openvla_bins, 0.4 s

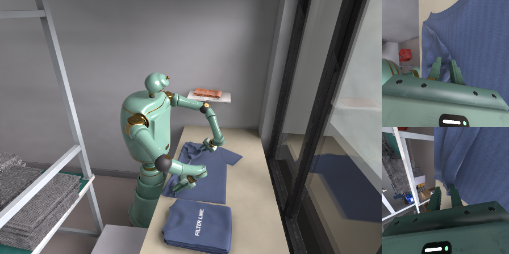R -96 400 1446, -74 62 28, 65 53 55, 22. L 94 178 1855, -57 38 73, 64 76 10, 22. Base. Camera 1877, 1 -88 -47

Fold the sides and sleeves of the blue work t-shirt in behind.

138 119 125 128 128 128 68 135 122 118 128 128 128 67 128 128 128
